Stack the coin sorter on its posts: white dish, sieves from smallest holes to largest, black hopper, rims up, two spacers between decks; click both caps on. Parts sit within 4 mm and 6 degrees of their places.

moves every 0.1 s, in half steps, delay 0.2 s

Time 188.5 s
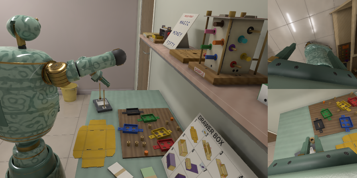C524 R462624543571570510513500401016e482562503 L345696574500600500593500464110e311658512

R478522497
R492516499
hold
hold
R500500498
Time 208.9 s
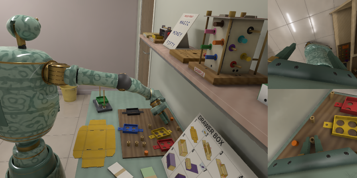C524 R565669503557570458440500420015e492593480 L345696574500600500593500464110e311658512

R491452505500498500500
R478450511500492500500e507464467
R461456518500486500500
R440466531500478500500
R425474541500472500500
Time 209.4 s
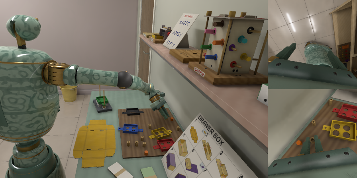C524 R562659505558570460443500418015e493586474 L345696574500600500593500464110e311658513

R414476545500470500500
R407476548498468502500
R407474548498466502500
R409476549500466500500
R409476551500468500500e501488504
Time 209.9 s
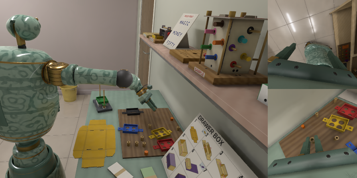C524 R542651516567570476466500406015e494582463 L345696574500600500593500464110e310658513

R407476550500468502500
R407474550500466502500
R407474548500466500500
R407476548500468500500
R407476550500468502500
